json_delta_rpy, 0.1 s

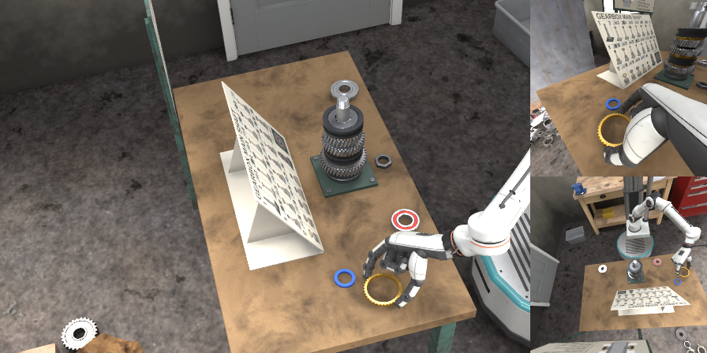R 765 360 27, 50 28 -82, 50 -87 1, 55, tips 21 17 177, 21 123 178, 9 64 90, -14 60 80, -32 59 73. Camera 1065 1255 1510, -4 -66 -75, -98 15 -9

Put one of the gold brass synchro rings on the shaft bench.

{"arm": {"position": {"x": -0.2, "y": -0.1, "z": -0.8}, "grip": 0.29, "middle": {"middle_x": 0.0, "middle_y": 0.0, "middle_z": -0.9}, "little": {"little_x": 0.4, "little_y": 0.0, "little_z": -1.1}}}
